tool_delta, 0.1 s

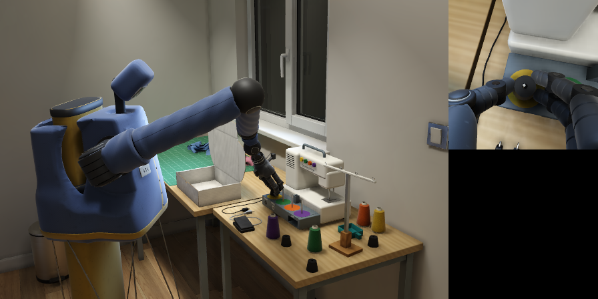R 202 760 2013, 38 86 33, 54 8 -84, 24, tips 0 -23 176, 15 20 177, -15 26 178. Camera 858, -1 27 96, 100 4 0

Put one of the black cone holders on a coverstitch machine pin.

R495501508500500500485t500508497i500495498m500493498
